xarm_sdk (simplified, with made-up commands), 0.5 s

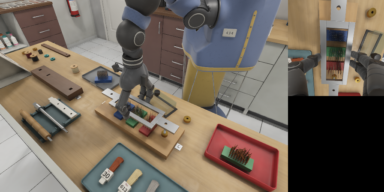R 619 -534 96, 0 1 -100, -82 58 1, 83, tips 0 -55 176, 15 51 178, -15 51 178. Base. Camera 1036 -486 512, -75 -3 -66, -3 100 -1
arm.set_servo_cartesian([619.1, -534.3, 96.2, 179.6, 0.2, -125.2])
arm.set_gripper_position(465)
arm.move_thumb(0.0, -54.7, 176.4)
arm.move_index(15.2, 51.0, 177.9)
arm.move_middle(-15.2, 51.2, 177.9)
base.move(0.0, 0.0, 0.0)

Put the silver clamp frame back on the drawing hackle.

arm.set_servo_cartesian([618.7, -533.9, 84.0, 179.6, 0.2, -125.2])
arm.set_gripper_position(384)
arm.move_thumb(0.0, -19.1, 169.5)
arm.move_index(15.2, 23.4, 173.8)
arm.move_middle(-15.2, 23.5, 173.8)
